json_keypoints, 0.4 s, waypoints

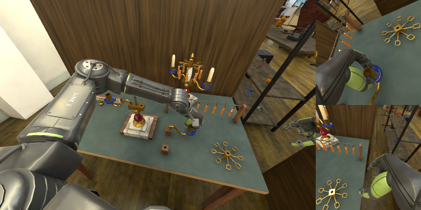R 519 -304 202, 0 50 -87, 100 0 0, 34, tips 15 13 124, 16 80 126, 6 43 74, -10 40 66, -21 39 59. L 504 31 88, -2 7 -100, -70 72 6, 27, tips 15 -26 124, 25 -67 126, 7 -69 126, -10 -42 56, -22 -41 51. Base. Head 24 42. Camera 99 31 573, 68 30 -67, 41 -91 0
{"right": {"points": [518.4, -363.8, 305.6, 491.6, -303.5, 201.7, 545.7, -303.8, 201.7], "thumb": [15.3, 12.7, 124.4], "index": [15.6, 80.3, 125.7], "middle": [6.2, 43.2, 74.2], "ring": [-10.3, 40.4, 66.0], "little": [-21.5, 39.3, 59.4]}, "left": {"points": [506.2, 23.3, 207.4, 487.2, 48.3, 89.2, 520.0, 14.6, 86.2], "thumb": [15.3, -25.9, 124.4], "index": [24.8, -66.9, 125.7], "middle": [6.6, -69.2, 125.6], "ring": [-10.4, -42.1, 56.2], "little": [-21.8, -41.4, 50.9]}, "base": [0.0, 0.0, 0.000], "head": [0.418, 0.731]}

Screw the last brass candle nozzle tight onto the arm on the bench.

{"right": {"points": [518.8, -362.8, 305.2, 492.1, -302.7, 201.2, 546.0, -303.0, 201.2], "thumb": [15.4, 12.8, 124.5], "middle": [6.2, 43.3, 74.3], "ring": [-10.3, 40.6, 65.5], "little": [-21.2, 39.3, 59.2]}, "left": {"points": [507.3, 22.2, 206.7, 478.9, 32.1, 87.6, 531.4, 28.5, 86.4], "thumb": [15.2, -22.9, 124.4], "index": [23.6, -71.0, 125.6], "middle": [6.7, -70.1, 125.7], "ring": [-10.4, -40.1, 63.8], "little": [-22.1, -40.5, 56.6]}, "base": [-0.1, -0.2, 0.000]}
